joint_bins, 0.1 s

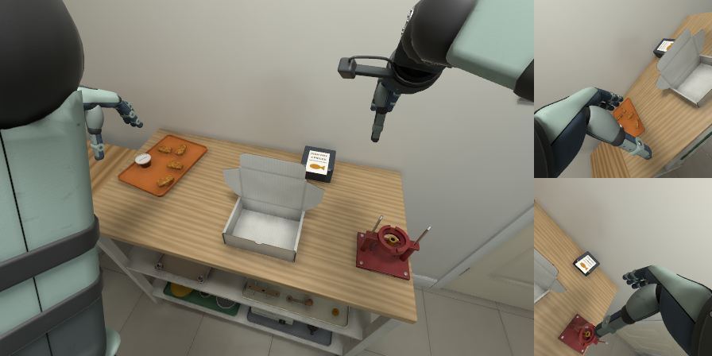R joints 154 -1 41 81 44 -34 -7, 560 -42 448, 0 0 -100, 100 0 0, 81, tips 13 -10 103, 18 89 104, 3 90 105, -11 90 102. L joints 156 -11 -76 112 -71 -24 -12, 398 397 424, 0 0 -100, -100 0 0, 81, tips 13 10 103, 18 -89 104, 3 -89 105, -11 -90 102. Torso joints 835. Base. Head 18 47. Camera 130 26 709, 65 21 -73, 31 -95 0

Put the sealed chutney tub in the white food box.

128 128 128 128 128 128 128 255 128 128 128 128 128 128 128 128 128 128 128 128 128 129 128 128 128 128 127 255 128 128 128 128 128 128 128 128 128 128 128 128 128 127 132 126 128 128
